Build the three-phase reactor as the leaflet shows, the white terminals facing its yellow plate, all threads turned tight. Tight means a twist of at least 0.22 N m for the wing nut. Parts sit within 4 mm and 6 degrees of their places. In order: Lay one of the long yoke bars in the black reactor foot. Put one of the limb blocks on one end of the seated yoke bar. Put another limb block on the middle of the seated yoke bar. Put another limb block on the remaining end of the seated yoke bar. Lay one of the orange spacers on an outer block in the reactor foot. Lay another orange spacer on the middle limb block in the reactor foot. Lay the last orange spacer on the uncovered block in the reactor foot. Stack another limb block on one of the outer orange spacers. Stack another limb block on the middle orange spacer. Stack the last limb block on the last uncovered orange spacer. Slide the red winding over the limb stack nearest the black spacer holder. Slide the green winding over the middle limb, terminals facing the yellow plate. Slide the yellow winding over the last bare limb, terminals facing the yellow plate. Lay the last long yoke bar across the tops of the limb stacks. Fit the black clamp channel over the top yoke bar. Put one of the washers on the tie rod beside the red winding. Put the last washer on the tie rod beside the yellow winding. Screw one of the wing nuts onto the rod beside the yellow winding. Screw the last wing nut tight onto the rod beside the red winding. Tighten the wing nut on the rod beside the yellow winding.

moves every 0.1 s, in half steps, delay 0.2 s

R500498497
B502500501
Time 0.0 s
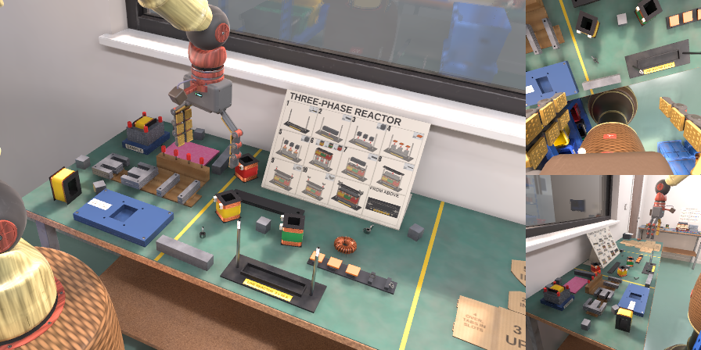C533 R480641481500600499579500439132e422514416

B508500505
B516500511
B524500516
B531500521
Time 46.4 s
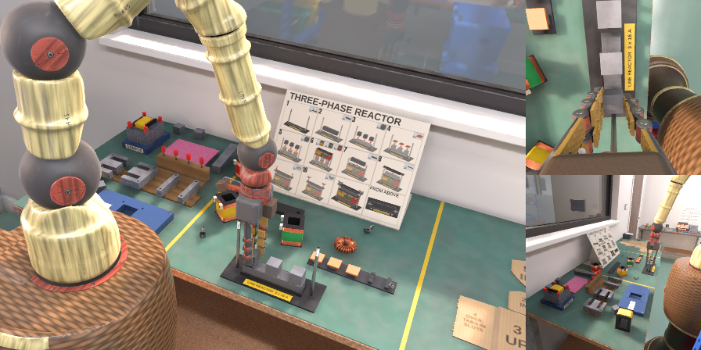C533 R506699469500600499458499409029e469534450

R497502500
hold
R499498498
hold
hold
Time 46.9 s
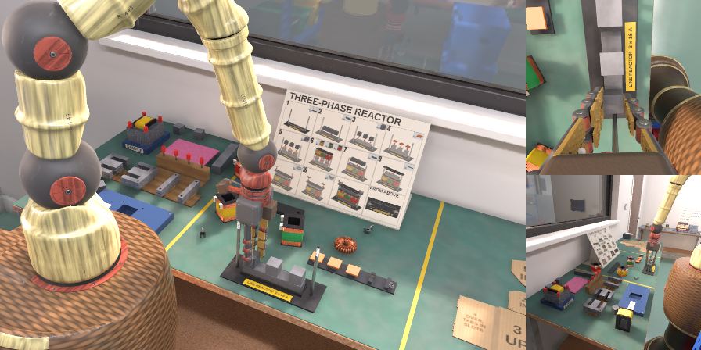C533 R506701469500600499457499410029e470535451

R497500500500500500513
hold
hold
hold
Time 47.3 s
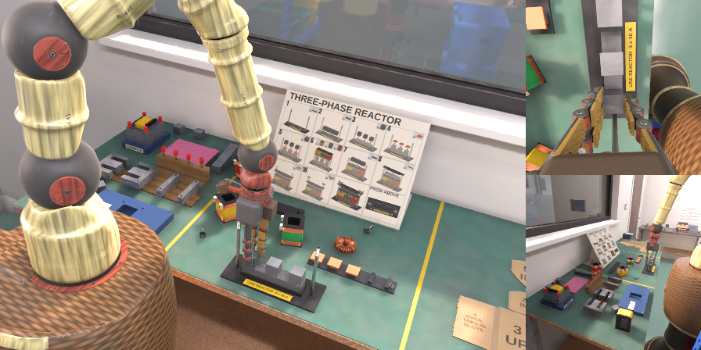C533 R506701469500600500457499410029e471535451

hold
R498496497
R498496497
hold
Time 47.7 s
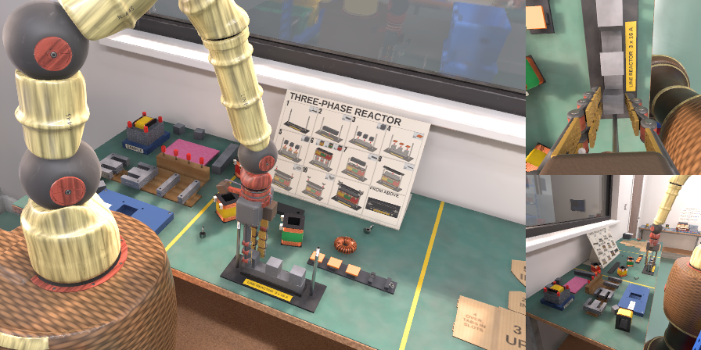C533 R506701469499600499457499410042e471535451

hold
hold
R497484500
R499466498
R503438500
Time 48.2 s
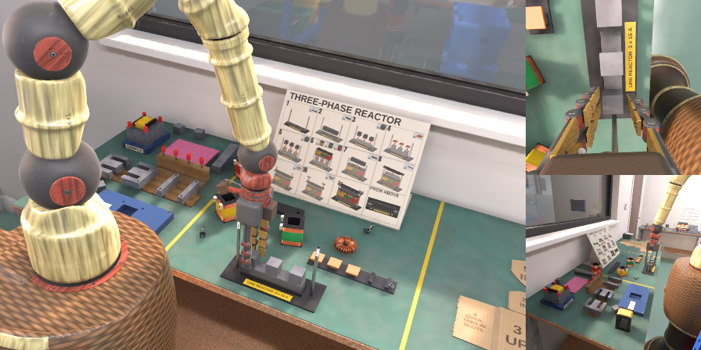C533 R506701469500600499457499410042e471535451

R514426504
R545448515
R577484523500500500500
R596514528
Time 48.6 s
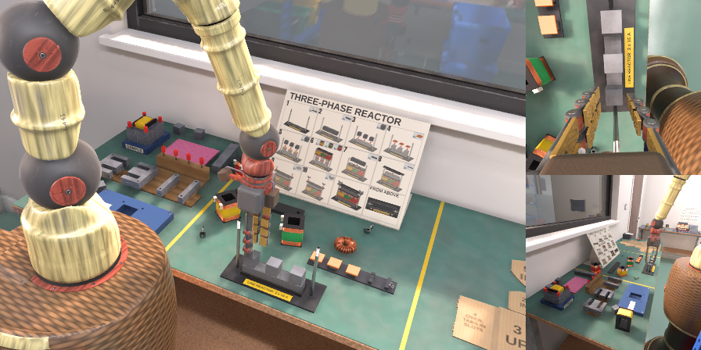C533 R507691469500600500457500410042e464529447

R598524527
R594528525
R591526525
R588526525
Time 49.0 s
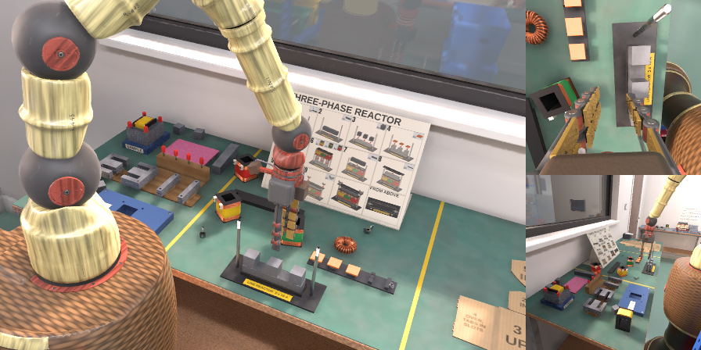C533 R525692475499600499457499410042e475534451

R579524522
R556522517
R527520509
R507512502
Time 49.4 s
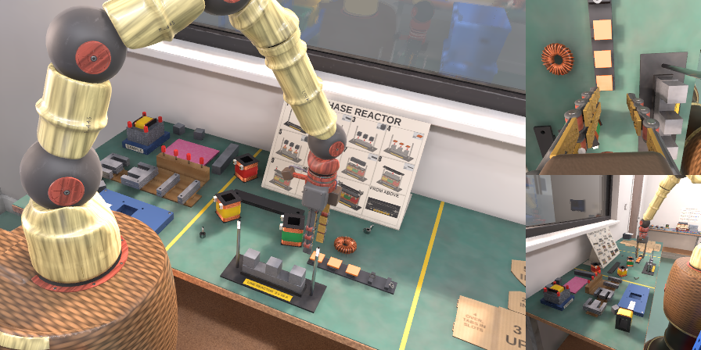C533 R544698480499600499457499410042e488544455

hold
hold
R497496500502500499500
hold
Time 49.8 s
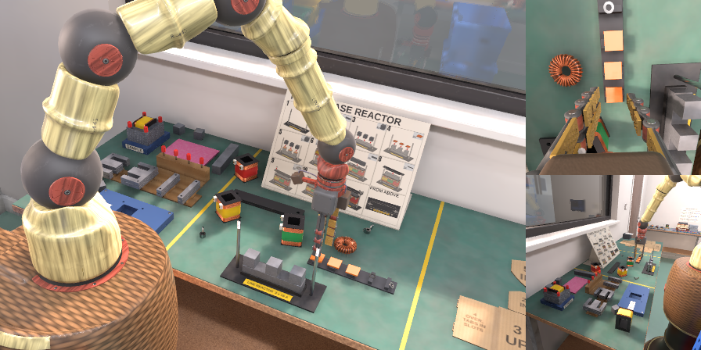C533 R548701481500600500457499410042e491547456

hold
R496504498
R496512498
R494522499
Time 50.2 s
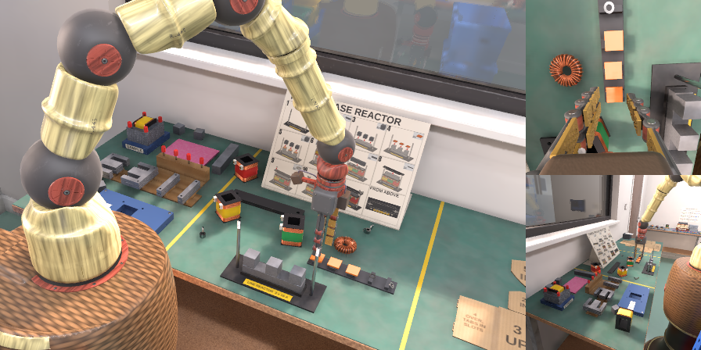C533 R548701481500600500457500410042e491547456

R496528501500498500497
R494526499
R497516500
hold
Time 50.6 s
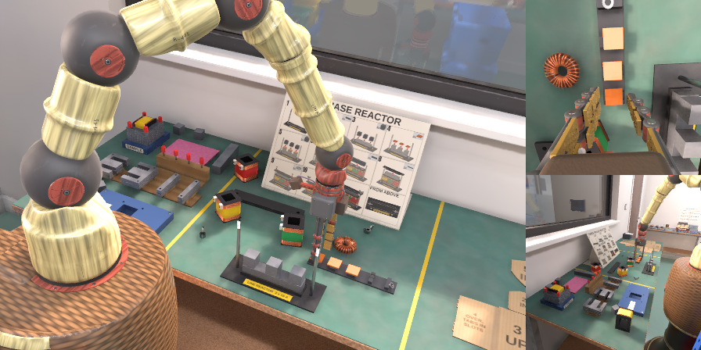C533 R548706481500600500458500409042e493550457

hold
R499496498500500500485
hold
hold
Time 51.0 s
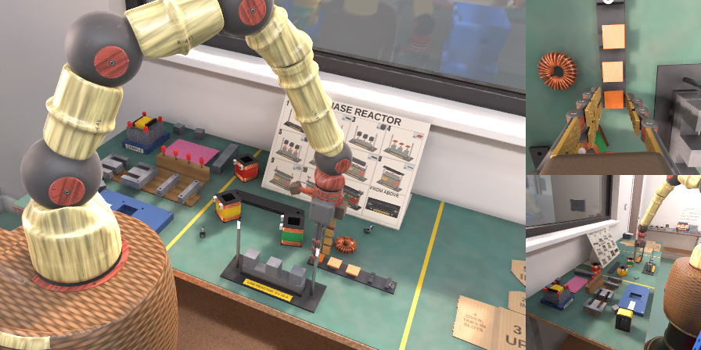C533 R548708481500600500458500409039e494552458

Re508496507
hold
hold
R496496498502500499495
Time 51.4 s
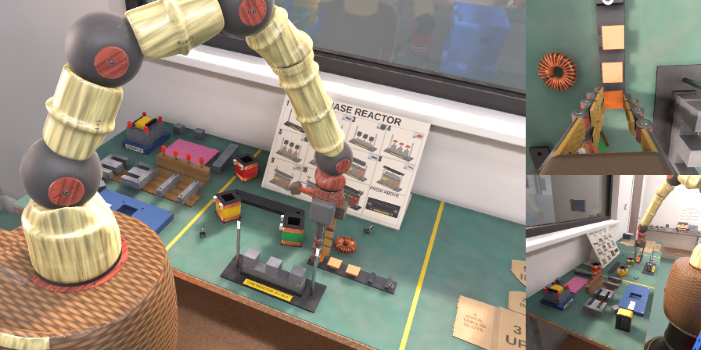C533 R548708481500600500458500409029e495552458

hold
hold
hold
hold
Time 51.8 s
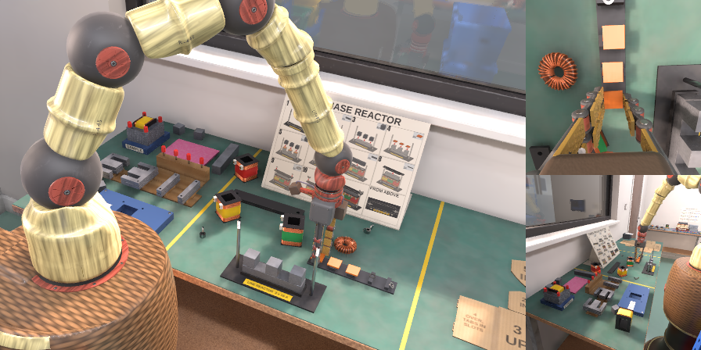C533 R548708481500600501458501409029e494552458

hold
hold
hold
hold
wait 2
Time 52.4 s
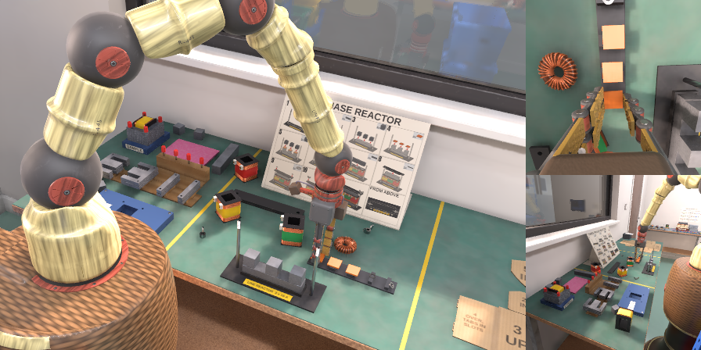C533 R548708481500600501458501409029e494552458

R497480500
R496462498
R489436486
R478424466
R463434440498500501500
R450458417
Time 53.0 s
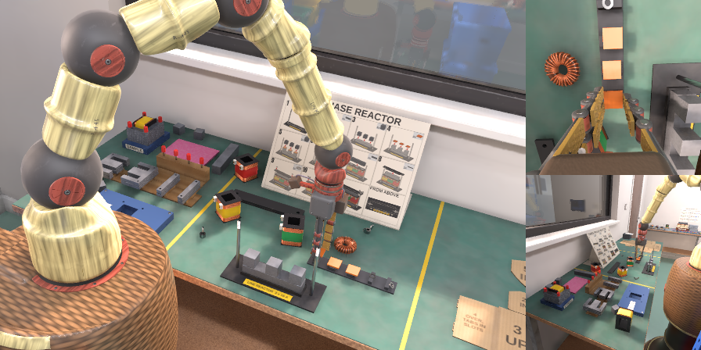C533 R547702480500600501458501409029e491547456

R443478408
R446486412
R460502437
R478514466
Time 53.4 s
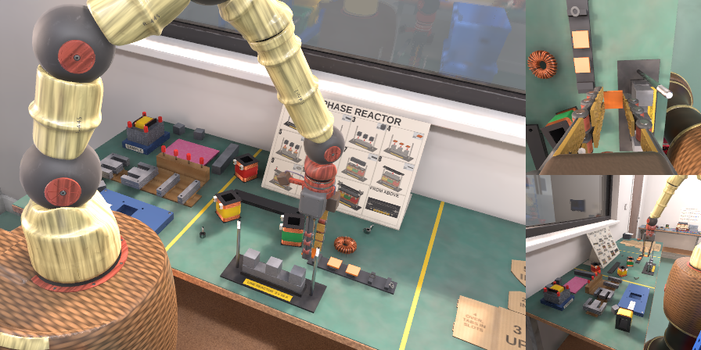C533 R538692465500600501458501409029e482536446

R490514487
R496504495497500500500
hold
hold
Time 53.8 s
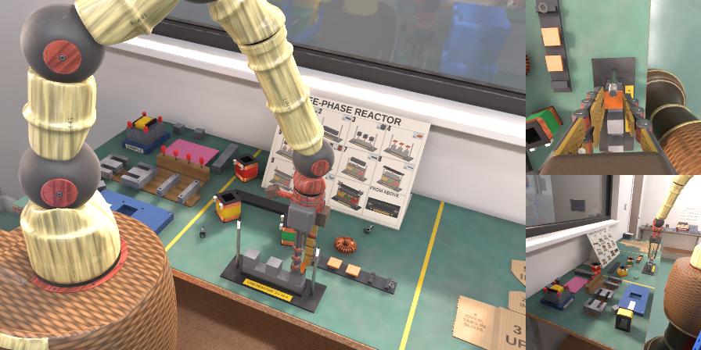C533 R533694457500600500458500409029e480535442

hold
R497498500
hold
hold
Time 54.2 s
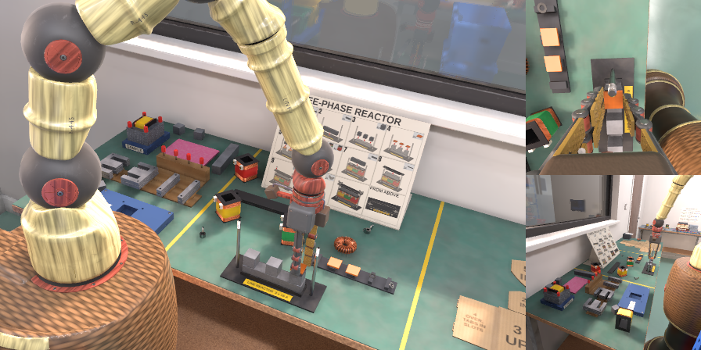C533 R533694456500600499458499409029e480535442

R497500500
R496504498
R496506498
R499504498
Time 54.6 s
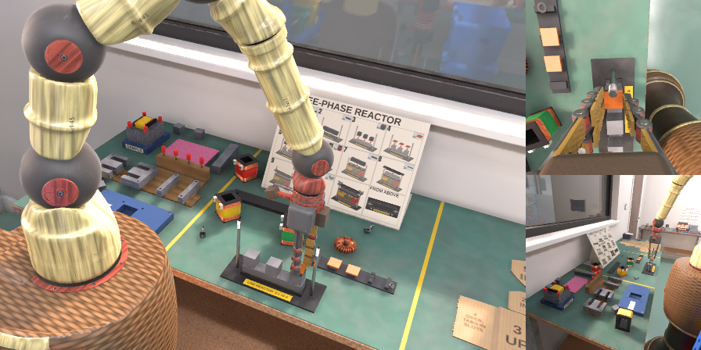C533 R533694457500600499458499409029e480536442

hold
hold
hold
R497498500500500500513
